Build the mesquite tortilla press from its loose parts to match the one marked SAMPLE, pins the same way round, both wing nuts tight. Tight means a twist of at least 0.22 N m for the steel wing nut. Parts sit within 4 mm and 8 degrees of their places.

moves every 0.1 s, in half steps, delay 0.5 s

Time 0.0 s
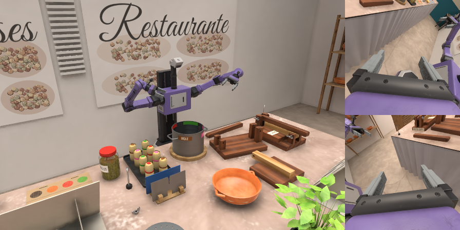C522 R483639709591540491486511402094e393678755 L627643769439548437421462548094e623648872

hold
Le504508498
Le510520495
Le515534491
Le517538489
Le515538489
Le515538487
Le513538487
Le513540485
Le512536481
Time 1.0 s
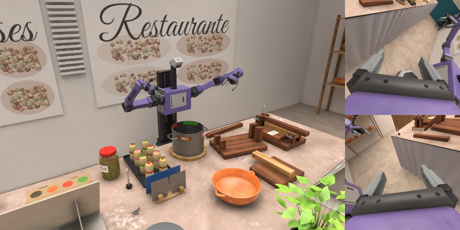C522 R483639709591540491486511402094e393678755 L627643769439548437421462548094e625652871

Le510534481
Le509534483
hold
hold
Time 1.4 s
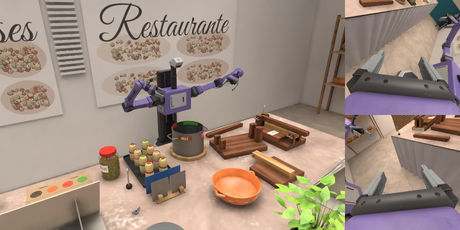C522 R483639709591540491485511402094e393678755 L627643769439548437421462548094e626656869

hold
hold
hold
hold
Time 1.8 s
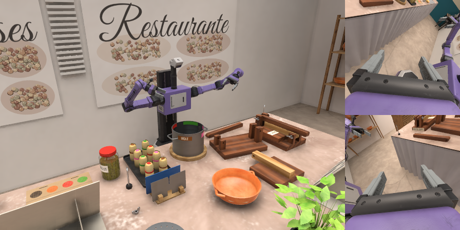C522 R483639709591540491486511402094e393678755 L627643769439548437421462548094e628663866

L497496488500496498500
L492492475502488494500
L484484451501478488500
L476478432503466484500
L474474422502460480500
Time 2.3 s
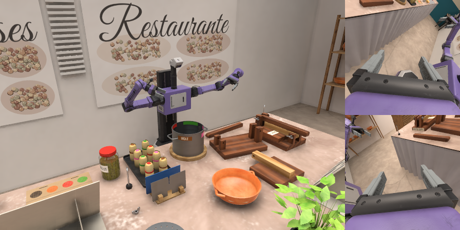C522 R483639709591540491486511402094e393678755 L627643769439548437421462547094e628663866

L472470422504454480500
L474470430506452477500
L475468440506452477500
L474468454508452477500
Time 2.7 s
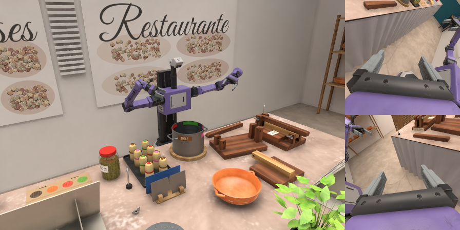C522 R483639709591540491485511402094e393678755 L626642765445551434416465542094e628663865

L475468466508452479500
L476468482510452479500
L477468494510452479500
L479466508512452481500
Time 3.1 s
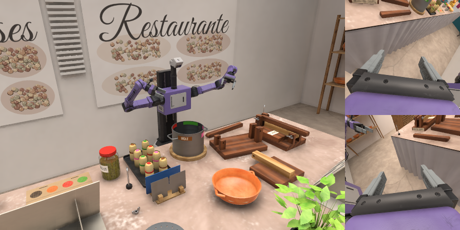C522 R483639709591540491485511402094e393678755 L622637753470559425405475518094e627656860

L480468520514452481500
L480470530515454483500
L481472534513458485500
L485476531511466489500
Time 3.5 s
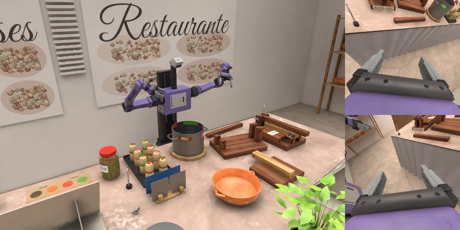C522 R483639709591540491485511402094e393678755 L618633749496564424401485493094e624649857

L488484523507476491500
L493490515506486496500
hold
hold
